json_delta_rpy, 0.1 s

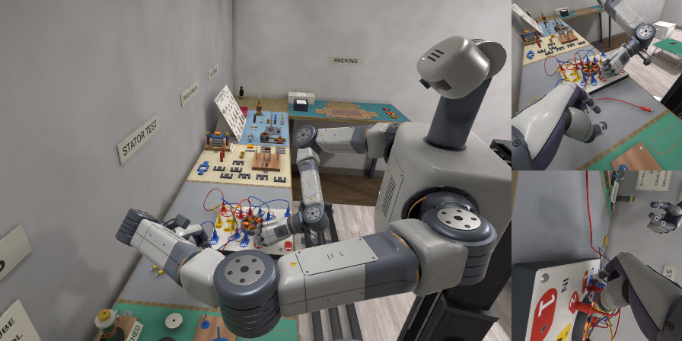R 468 -103 47, 67 -45 -59, 57 82 2, 2, tips 15 34 124, 16 58 125, 7 45 63, -10 43 56, -22 42 51. L 554 135 157, -50 0 -87, 0 100 0, 9, tips 16 -30 124, 15 -64 125, 7 -43 74, -10 -41 66, -21 -39 60. Base. Camera 300 658 744, 21 -85 -48, -97 -25 3

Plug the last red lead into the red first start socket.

{"right": {"grip": 0.04}}
